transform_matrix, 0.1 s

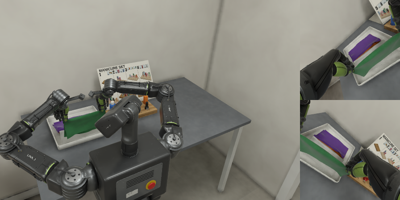R 543 -79 177, -1 0 -100, 100 8 -1, 0, tips 15 39 125, 22 52 126, 5 53 126, -13 47 122, -28 49 109. L 542 129 178, 0 0 -100, -100 8 0, 0, tips 15 -40 126, 22 -51 126, 3 -49 125, -12 -47 122, -27 -49 110. Base. Camera -602 320 967, 72 -46 -51, -52 -86 5
right matrix: -0.080 0.997 -0.012 0.543 0.997 0.080 -0.002 -0.079 -0.001 -0.012 -1.000 0.177; gripper: 0.000; thumb: 0.015 0.039 0.125; index: 0.022 0.052 0.126; middle: 0.005 0.053 0.126; ring: -0.013 0.047 0.122; little: -0.028 0.049 0.109
left matrix: -0.080 -0.997 0.002 0.542 -0.997 0.080 0.002 0.129 -0.002 -0.002 -1.000 0.178; gripper: 0.000; thumb: 0.015 -0.040 0.126; index: 0.022 -0.051 0.126; middle: 0.003 -0.049 0.125; ring: -0.012 -0.047 0.122; little: -0.027 -0.049 0.110
base: 0.000 0.000 0.000

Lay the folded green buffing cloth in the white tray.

right matrix: -0.080 0.996 -0.032 0.536 0.997 0.080 -0.003 -0.069 0.000 -0.032 -0.999 0.166; thumb: 0.017 0.064 0.115; index: 0.020 0.038 0.121; middle: 0.005 0.045 0.122
left matrix: -0.080 -0.997 -0.007 0.537 -0.997 0.080 -0.003 0.138 0.003 0.007 -1.000 0.166; thumb: 0.017 -0.065 0.116; index: 0.020 -0.037 0.120; middle: 0.005 -0.044 0.123; little: -0.027 -0.050 0.110
